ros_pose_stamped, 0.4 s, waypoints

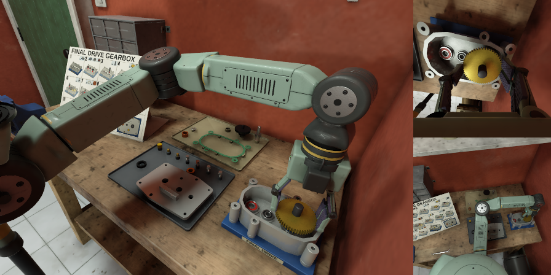R 711 -216 86, 0 0 -100, 64 -77 0, 75. Base. Camera 410 -372 432, 40 74 -54, 89 -46 4
pose: {position: {x: 0.7110, y: -0.2157, z: 0.0857}, orientation: {x: 0.940, y: 0.341, z: 0.000, w: 0.001}}
gripper: {position: 0.0748}
base: {forward: 0.0000, left: 0.0000, turn_left: 0.000}

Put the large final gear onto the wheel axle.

pose: {position: {x: 0.7110, y: -0.2157, z: 0.0827}, orientation: {x: 0.940, y: 0.341, z: 0.001, w: 0.001}}
gripper: {position: 0.0649}
base: {forward: -0.0001, left: 0.0000, turn_left: 0.000}
